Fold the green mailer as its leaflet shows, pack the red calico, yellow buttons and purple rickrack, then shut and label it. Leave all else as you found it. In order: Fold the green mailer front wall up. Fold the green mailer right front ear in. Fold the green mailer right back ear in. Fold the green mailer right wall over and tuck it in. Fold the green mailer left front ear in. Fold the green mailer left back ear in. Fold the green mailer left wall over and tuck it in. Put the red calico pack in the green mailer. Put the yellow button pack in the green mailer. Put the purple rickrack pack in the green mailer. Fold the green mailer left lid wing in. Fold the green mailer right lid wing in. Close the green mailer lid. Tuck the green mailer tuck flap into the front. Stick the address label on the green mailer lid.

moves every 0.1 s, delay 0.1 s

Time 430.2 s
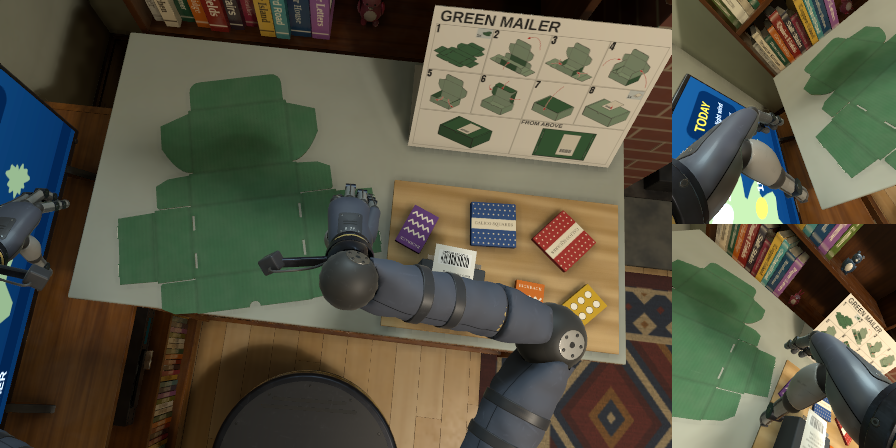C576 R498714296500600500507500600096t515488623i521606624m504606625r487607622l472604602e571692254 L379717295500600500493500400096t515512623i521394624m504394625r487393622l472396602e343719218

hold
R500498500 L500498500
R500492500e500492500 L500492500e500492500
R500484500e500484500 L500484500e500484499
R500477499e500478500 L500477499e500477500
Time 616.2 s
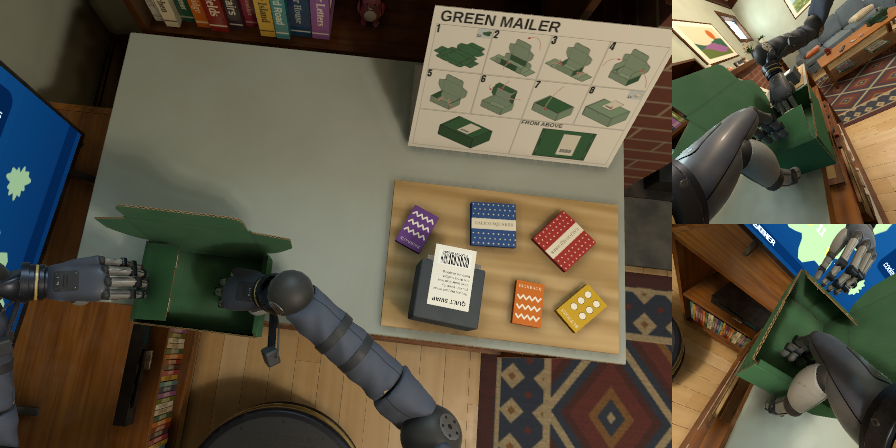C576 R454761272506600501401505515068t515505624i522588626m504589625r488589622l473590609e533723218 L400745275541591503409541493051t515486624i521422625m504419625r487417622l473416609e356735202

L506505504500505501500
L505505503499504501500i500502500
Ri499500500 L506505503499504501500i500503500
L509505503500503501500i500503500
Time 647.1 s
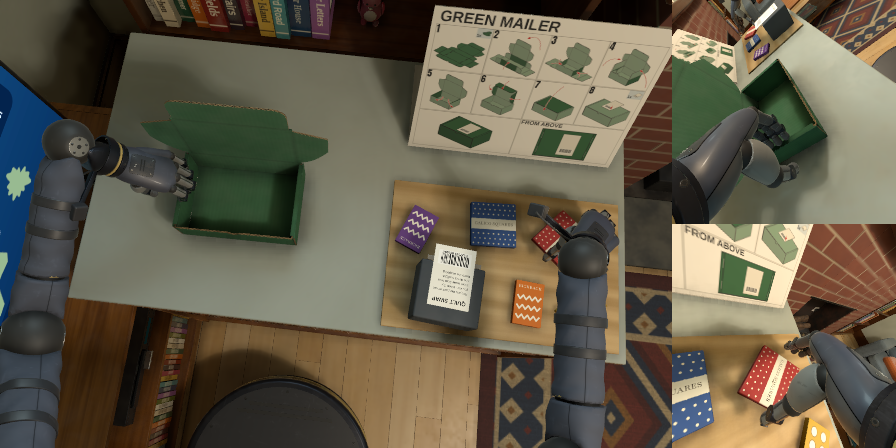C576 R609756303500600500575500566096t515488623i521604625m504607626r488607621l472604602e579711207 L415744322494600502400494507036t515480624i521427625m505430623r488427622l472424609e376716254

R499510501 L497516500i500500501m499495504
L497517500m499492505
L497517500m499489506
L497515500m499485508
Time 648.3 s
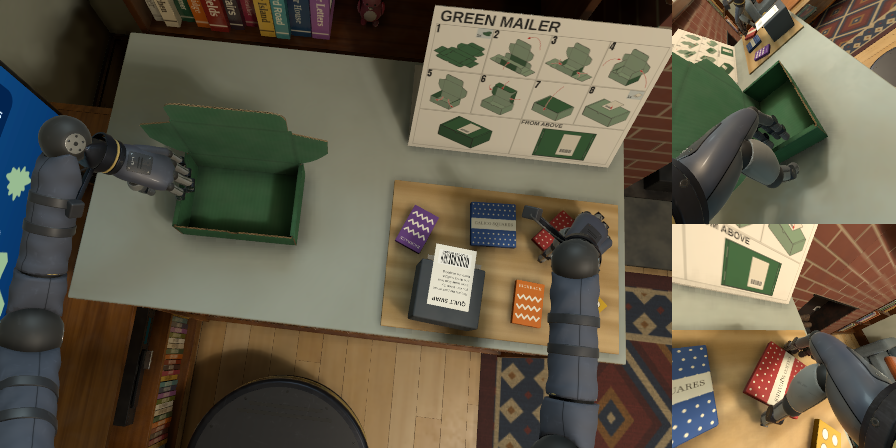C576 R609760304501600500575499566096t515488623i521604625m504607626r488607621l472604602e578713207 L415741322493600501400493507045t515479624i521427626m503413630r488427622l472424609e376715255

Lm501512496
hold
hold
R500500500500500501500
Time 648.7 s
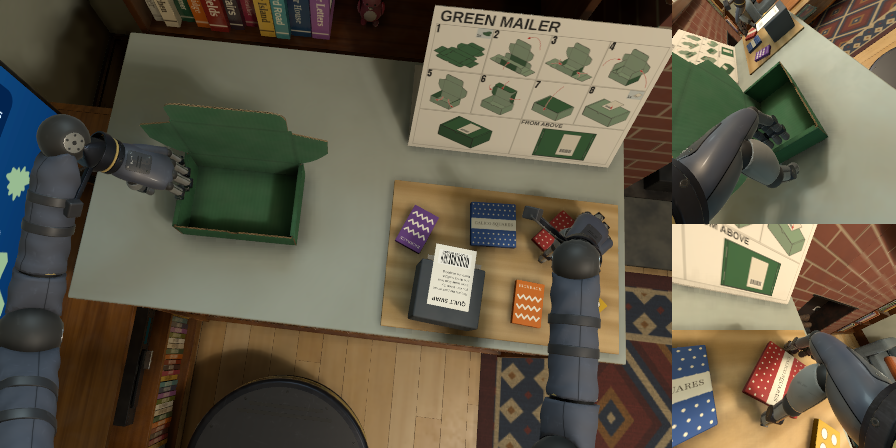C576 R609760304501600500575499566096t515488623i521604625m504607626r488607621l472604602e578712207 L415741322493600501400493507038t515480624i521427626m504426625r488427622l472424609e376715255

hold
R500500500
hold
hold
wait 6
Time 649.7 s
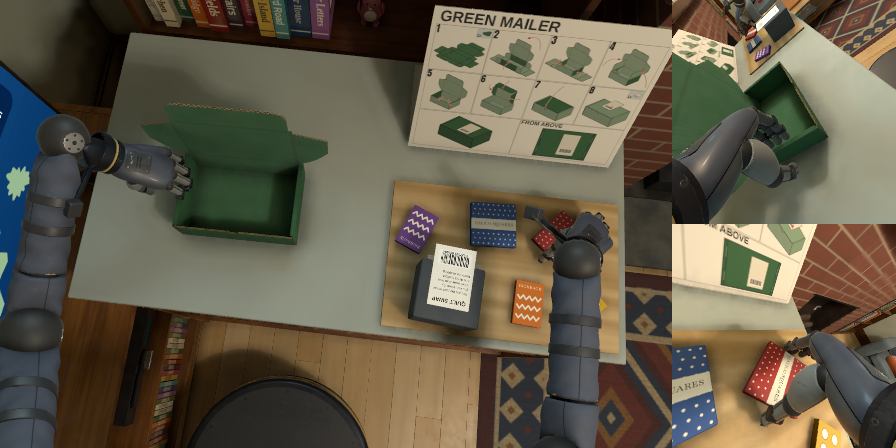C576 R609760304500600500575500566096t515488623i521604625m504607626r488607621l472604602e578712207 L415741322493600501400493507038t515480624i521427626m504427625r488427622l472424609e376714255

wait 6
Rt500512502i500493501m500493500r500493500l500495503 L498493501499496499500t500507500i500493499m500494500r500493500l500494500
Rt500516502i500488501m500488500r500488500l500491505 L495487501498492499500t500515500i500485499m500485500r500486500l500485500
Rt500515501r500488500 L493489501498487498500t500523500i500478500m500480501r500483501l500480497
Rt501500500i500505498m500489500r500489500l500492504 L493495500498484497500t500522500i500480501m500478500r500481500l500481494
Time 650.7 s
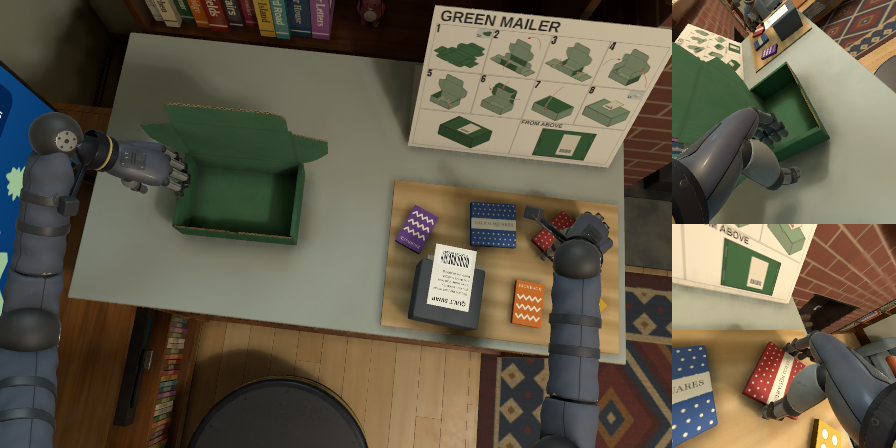C576 R609760304500600500575500566089t515495624i521598627m504600626r488600622l472600605e578712207 L414738322494600499400494501049t515485624i521421625m504421625r488421622l472418610e375714255

Rt500508502i500504500m500502500r500499500l500501500 L492498500497483496500t500516500m500484500r500485499l500490496
Rt499515502i500498502m500501500r500501500 L492499501497483496500i500493499r500488499l500493497
Rt499524502i500492502m500501500r500504500 L493499501497483496500l499496498
Rt499519501m501496500r500497501 L493499500497483497500
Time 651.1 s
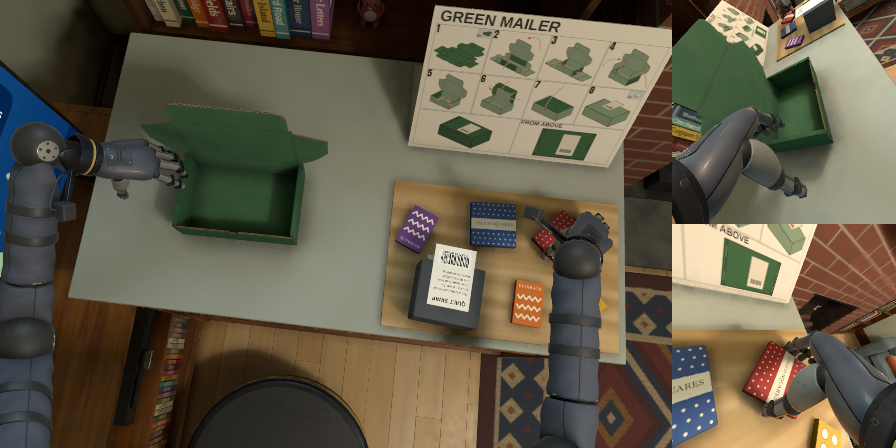C576 R609760304500600500575500566087t516499625i521601626m504600625r487599621l473595607e578712207 L410737323501600494403499474094t515508624i521400626m504398626r488399622l472400605e372717252

Rt499516501m501493501r501494501 L493498500497482497500
R500497500 L493499500497482496500
R500484500r501495501 L493499500497483496500
R499468500m500494500 L492499500497483497500
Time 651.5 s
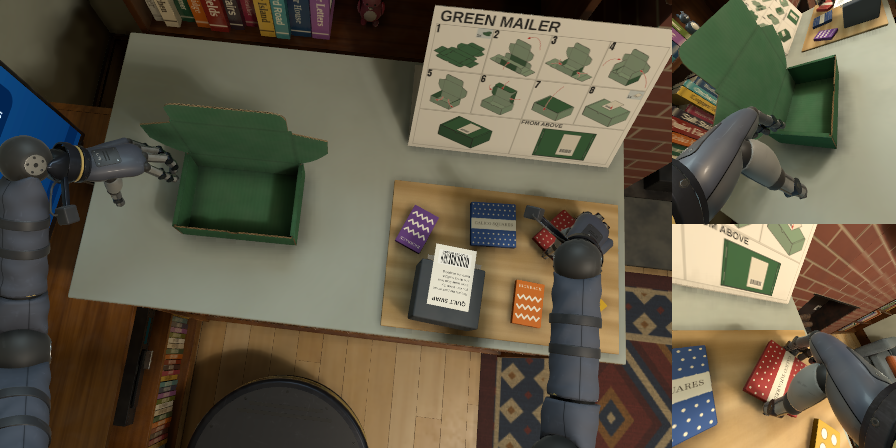C576 R609759304500600500575500566085t515499625i521600626m504599626r488599621l472596607e578712207 L408736323509599490414503450094t515508624i521402626m504398626r488397622l472400605e369721248

R496454500 L492498500497483497500
R490448500500498500500 L493499500497483496500
R476455502500495500500e506486502 L493499500497483496500
R460468503500492500500 L492499500497483497500
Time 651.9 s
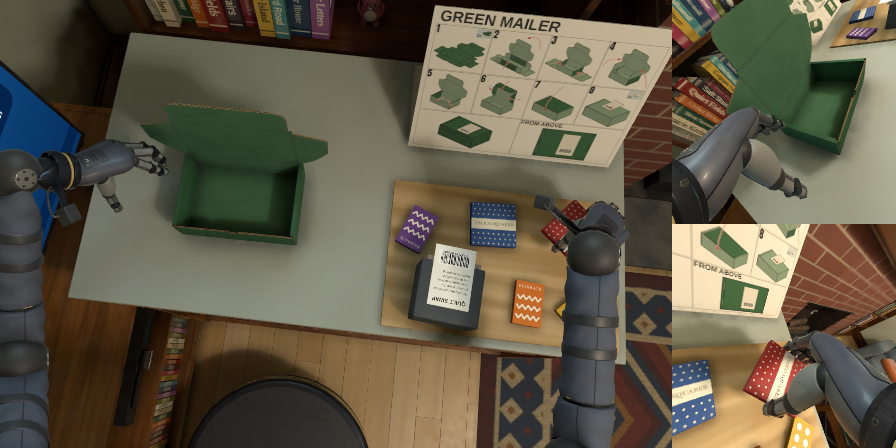C576 R606740304500600501574500567085t515499625i521600626m504599625r488599622l472596607e581707207 L405735323517598489429504429094t515508624i521402626m504398626r488397622l472400605e367724244

R450483503499491500500 L492498500497483497500
R445494504499490500500 L493499499497483497500
R443500505500489500500 L493499500497483496500
R443500505500488500500 L493499500497483496500
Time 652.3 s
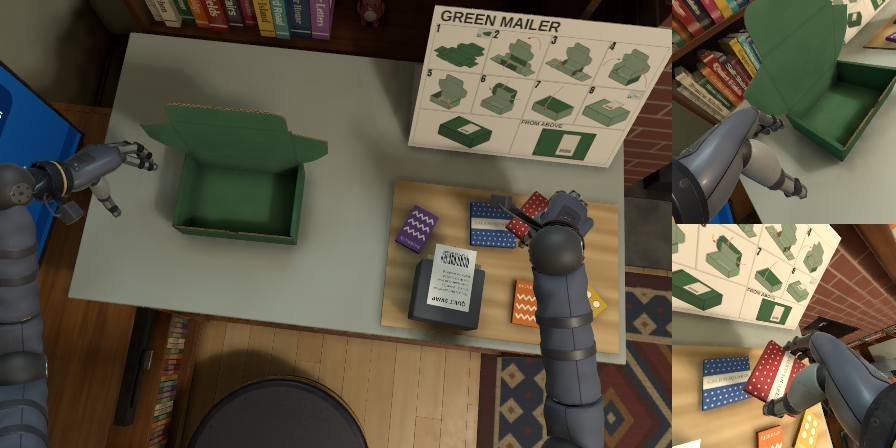C576 R584734306501600500564499577085t515499625i521600626m504599625r488599622l472596607e580707209 L402735322524597490450503414094t515508624i521402626m504398626r488397622l472400605e366727240

R443500504500489501500 L493499500497482497500
R443500504500489501500 L493499499497483497500
R444501504500489500500e488506514 L494499499497485497500
R444500504500489500500 L495499500498488498500
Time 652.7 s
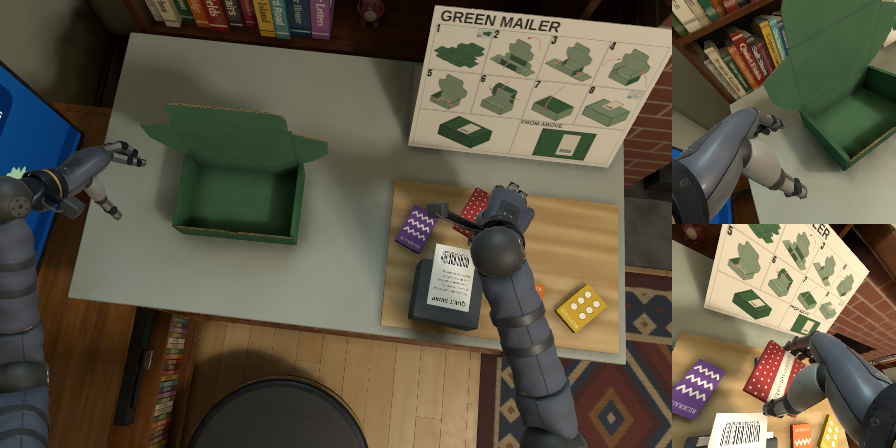C576 R560734307500600501550499587085t515499625i521600626m504599625r488599622l472596607e576711213 L399734323532595493473501404094t515508624i521402626m504398626r488397622l472400605e365730237

R444499504499489501500 L497499500499493499500
R443500504499489501500
R443500504500489500500
R444500504500489500500
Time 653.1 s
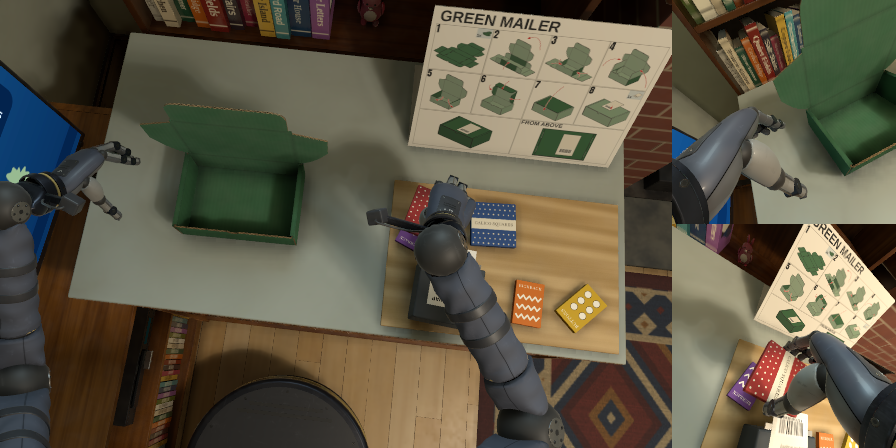C576 R539734309500600500538500593085t515499625i521600626m504599625r488599622l472596607e569714221 L399734323534594494482500402094t515508624i521402626m504398626r488397622l472400605e365731235

R444500504500489500500
R444500504500489500500
R443500504500489501500e474501520 L500500500
R443500504500491501500
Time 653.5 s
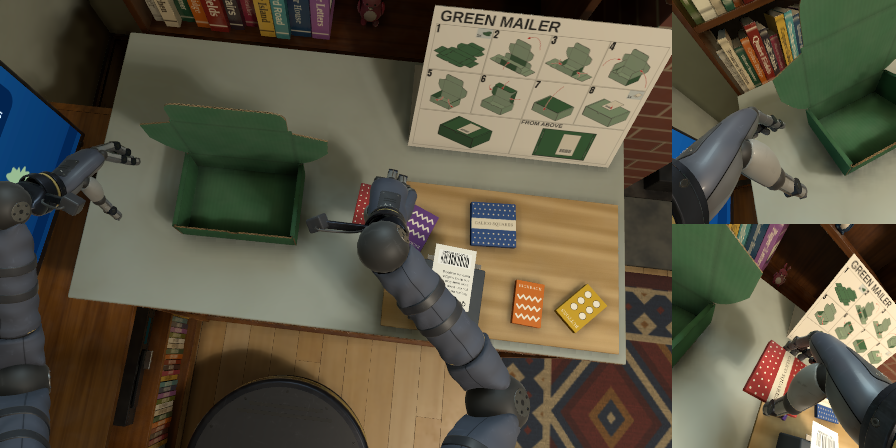C576 R515734311501600500522500598085t515499625i521600626m504599625r488599622l472596607e558717230 L399734323533594494482500402094t515508624i521402626m504398626r488397622l472400605e365731235

R444499505501493500500
R444500506500495500500
R444500507500497500500
R444501508
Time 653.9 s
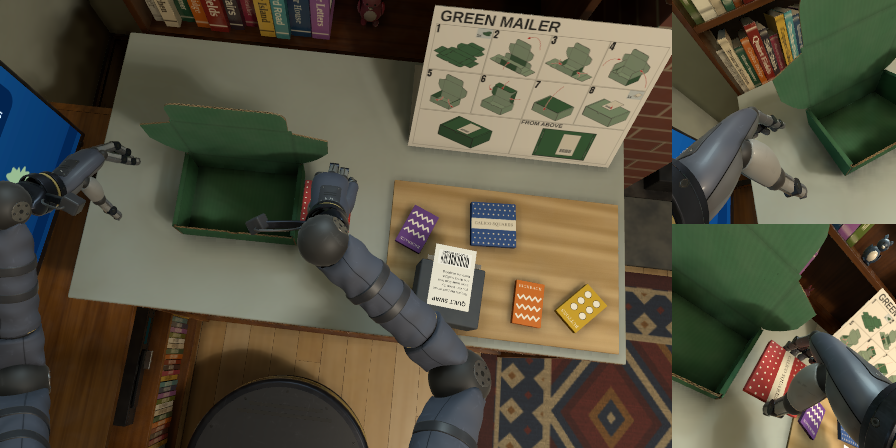C576 R488734314500600500510500599085t515499625i521600626m504599625r488599622l472596607e544717239 L399734323533594494482500402094t515508624i521402626m504398626r488397622l472400605e365731235

R444500508
R444500507e456491516
R444500507t498516500e456489513
R444501508e457483513
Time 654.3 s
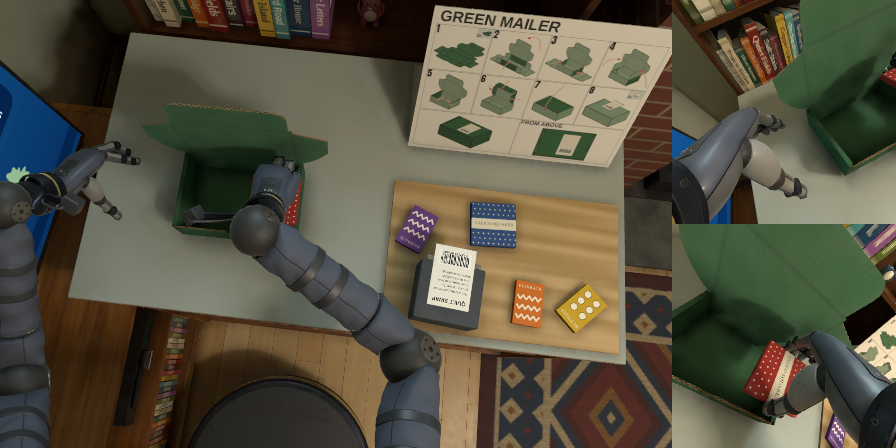C576 R464735317501600500510500600085t515499625i521600626m504599625r488599622l472596607e525714246 L398734323533594494482500402094t515508624i521402626m504398626r488397622l472400605e365731235

R444502508e460473514
R446504509e462467513
R455508512e465469509
R467512513e470476505
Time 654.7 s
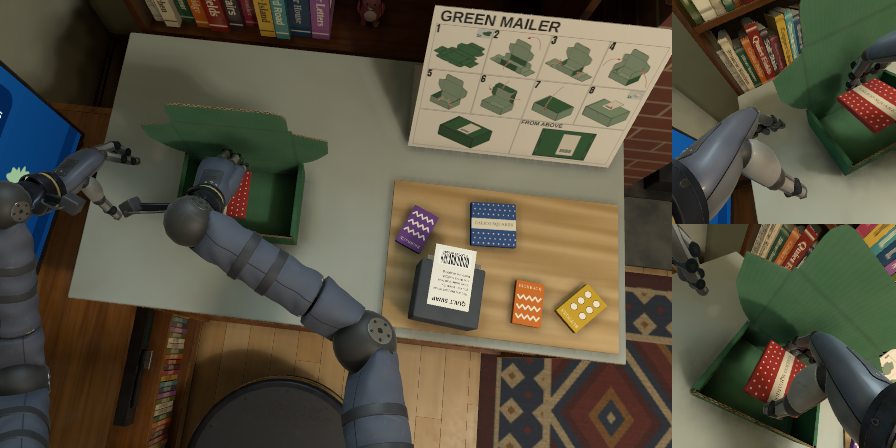C576 R440736321501600500510500600085t514499624i521599626m504599625r488599622l472596607e507704252 L398734323533594494482500402094t515508624i521402626m504398626r488397622l472400605e365731235

R483508509e482486502
R495503503
hold
hold
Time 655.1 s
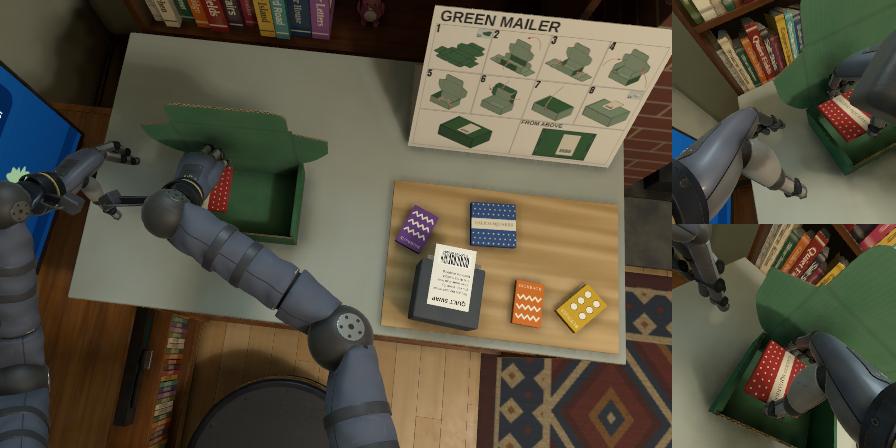C576 R433739324501600500510500599085t514499624i521599626m504599625r488599622l472596607e498697253 L398734323533594494482500402094t515508624i521402626m504398626r488397622l472400605e365731235

hold
hold
R500511501e501501499
R501523501t500516501e501501500
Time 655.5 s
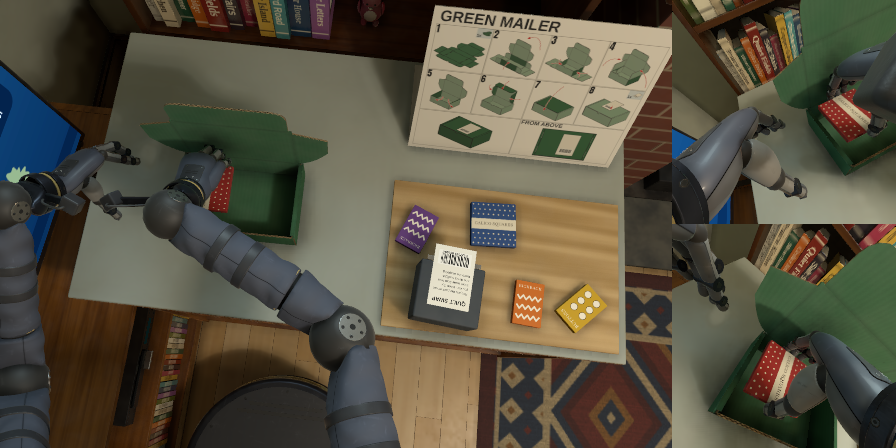C576 R433739324500600500510500600085t514499624i521599626m504599625r488599622l472596607e498697253 L398734323533594494482500402094t515508624i521402626m504398626r488397622l472400605e365731235

R501531501e501501500
R500533500e500501499
R500530500e498501499
R500526499e496504498
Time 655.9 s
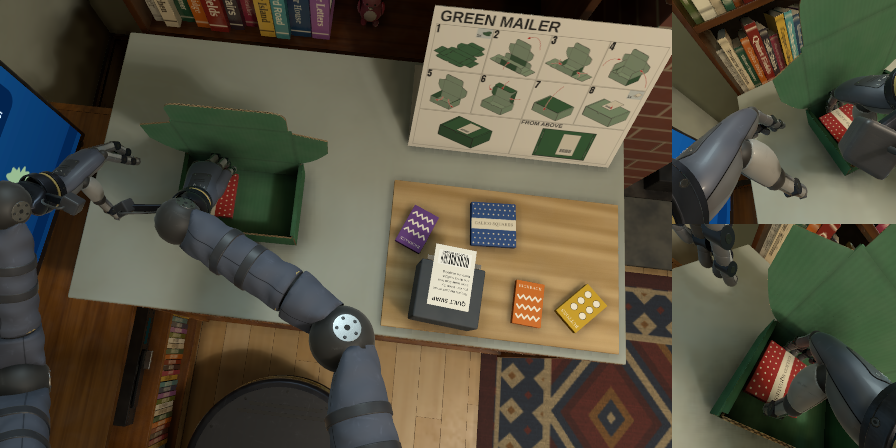C576 R434751324500600500510500600085t515499625i521599626m504599625r488599622l472596607e498698253 L399734323533594494482500402094t515508624i521402626m504398626r488397622l472400605e365731235

R500520500
R500515499
R500508500
hold
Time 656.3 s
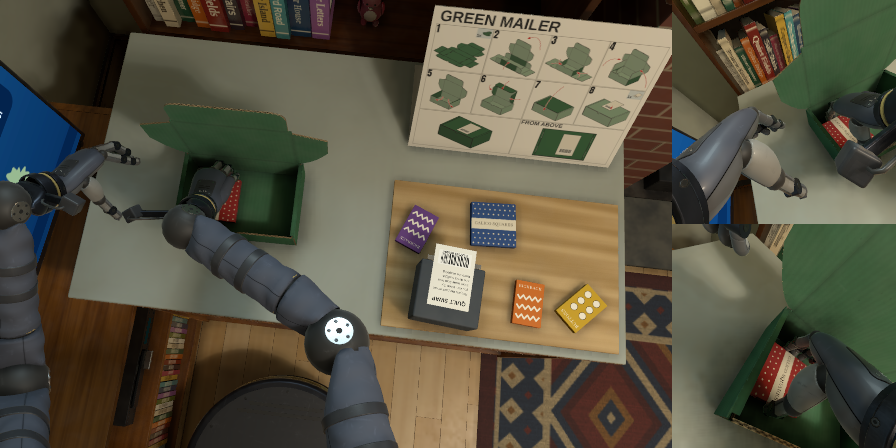C576 R434761324500600500510500600085t515499625i521599626m504599625r488599622l472596607e496700252 L398734323533594494482500402094t515508624i521402626m504398626r488397622l472400605e365731235

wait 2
Rt500508501i500497501m500497500r500498500l500501500
Rt501500500i500499500m500499500r500499500l500501500
Rt500499500i500502500m500502500r500502500
Rt500498500i500503499m500503500r500503500l500502499
Rt499497500i500504499m500505500r500504500l500504498
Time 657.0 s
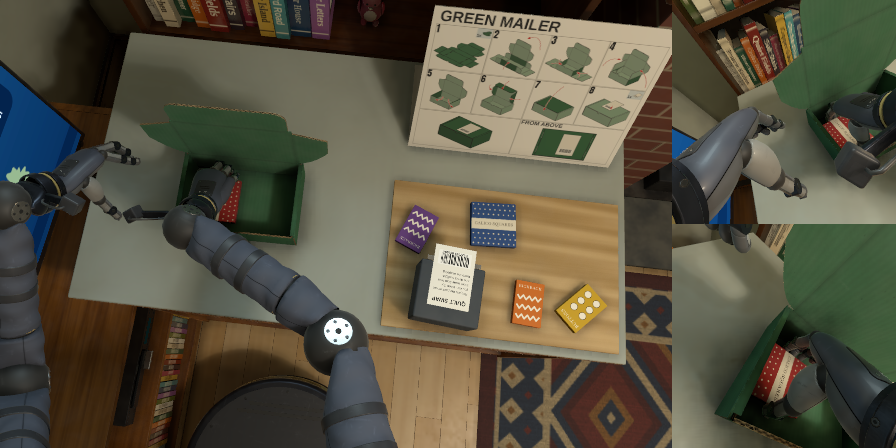C576 R434761324500600500510500600088t515497624i521600626m504599625r488599621l473596606e496700252 L398734323533594494482500402094t515508624i521402626m504398626r488397622l472400605e365731235

Rt500493499i500503499m500505500r500504500l499508496
Rm500502500r500503500
Ri499500500
Ri500499500l500501499
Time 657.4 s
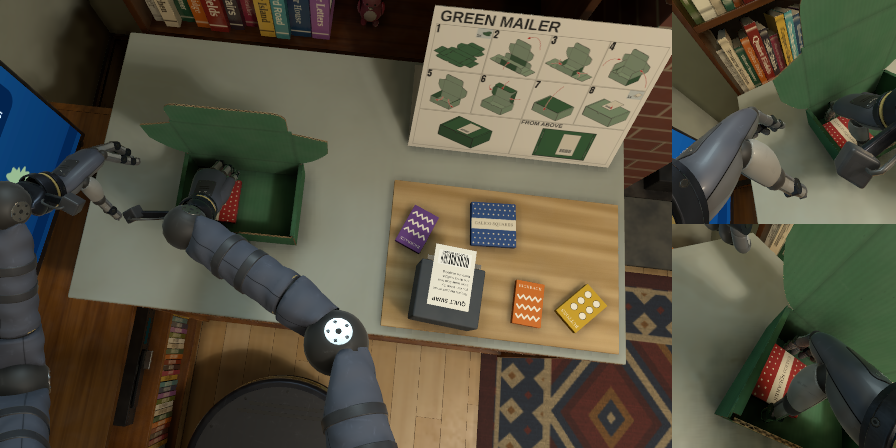C576 R434761324500600500510500600096t515491624i521604625m504605625r488604622l472602604e496700252 L398734323533594494482500402094t515508624i521402626m504398626r488397622l472400605e365731235

hold
Ri501500500
Ri500501500l500499501
hold
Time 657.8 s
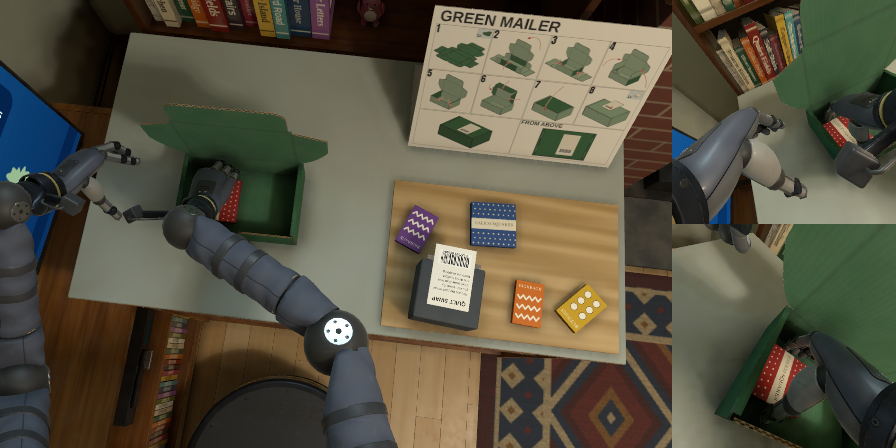C576 R434761324500600500510500600096t515490623i521603625m504604625r488604622l472603603e496700252 L398734323533594494482500402094t515508624i521402626m504398626r488397622l472400605e365731235

hold
Rl500501500
hold
hold
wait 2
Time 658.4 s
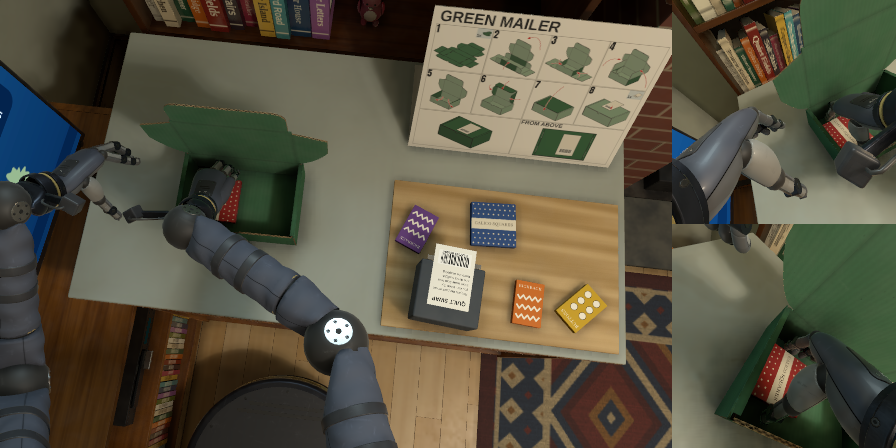C576 R434761324500600500510500599096t515490623i521604625m504604625r488604622l472602604e496700252 L398734323533594494482500402094t515508624i521402626m504398626r488397622l472400605e365731235

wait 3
R501494500
R501483500
R500472500
R500466499
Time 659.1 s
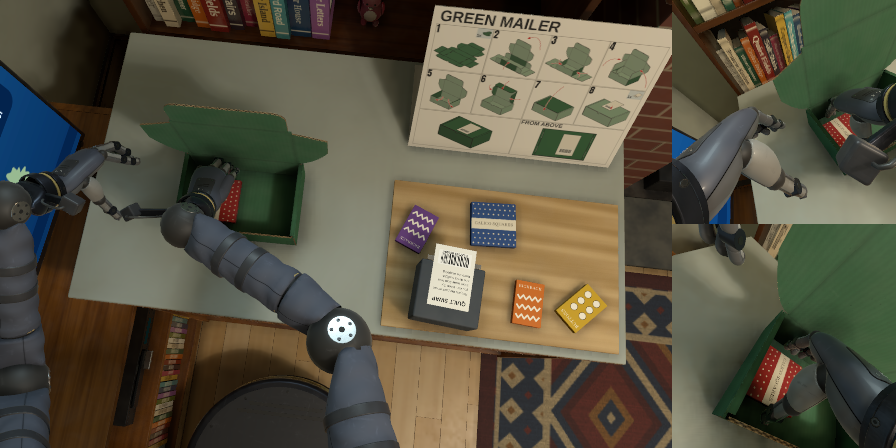C576 R434756324500600500510500600096t515490623i521604625m504604625r488604622l472602604e497699252 L398734323533594494482500402094t515508624i521402626m504398626r488397622l472400605e365731235

R500465499
R500469500
R500478500e502486504
R500490500
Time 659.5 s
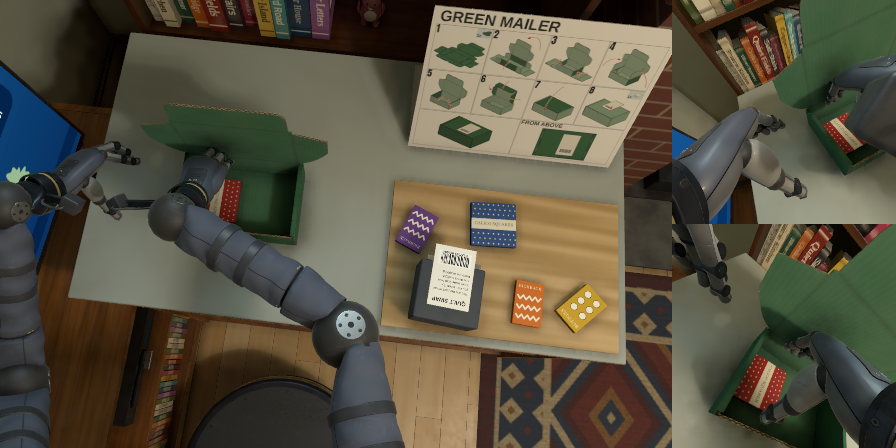C576 R434743324500600500510500599096t515490623i521604625m504604625r488604622l472602604e499693255 L398734323533594494482500402094t515508624i521402626m504398626r488397622l472400605e365731235

hold
R500500500
hold
R505493497t500509501i500491501m500492500r500492500l500496502e509495502
R512481492i500489501m500489500r500489500e520484506
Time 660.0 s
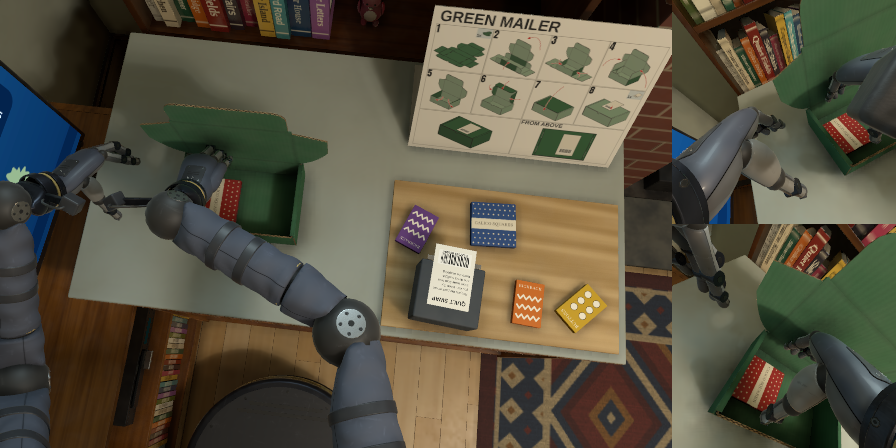C576 R434741324500600500510500599096t515490623i521604625m504604625r488604622l472602604e500691255 L398734323533594494482500402094t515508624i521402626m504398626r488397622l472400605e365731235

R526477489t500508501i500495500r500495500l500495502e536484506
R541483488t500505500i500498499r500496500l500497502e549492503
R552491490m500500499e556498499
R555497492t500509501i500496501m500499500r500497500e555501495
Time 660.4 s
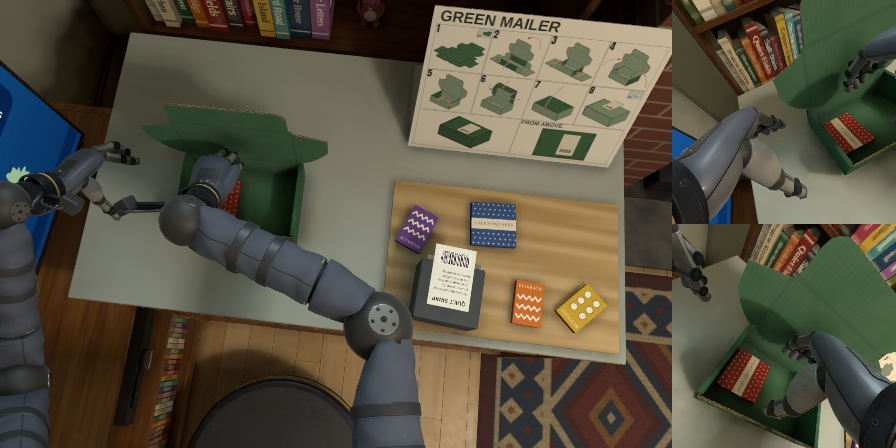C576 R441734321500600501510499599081t515498624i521595626m504594625r488596622l473595607e514686257 L398734323534594494482500402094t515508624i521402626m504398626r488397622l472400605e365731235

R556499493t500501500i500499500
R556500492t500499500i500499500
R556500493
R555501493
